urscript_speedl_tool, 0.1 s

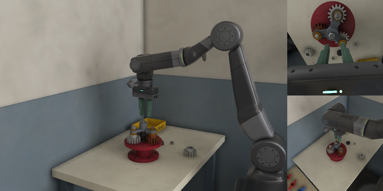R 6 354 1265, 1 100 0, -79 0 62, 28. Base. Camera 1347, 0 21 98, 100 1 0

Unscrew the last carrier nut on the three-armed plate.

speedl(in_tool([0.200, 0.005, 0.007, -0.03, 0.00, 0.98]), a=5)
rq_move(190)
set_base([0.000, 0.000, 0.00])
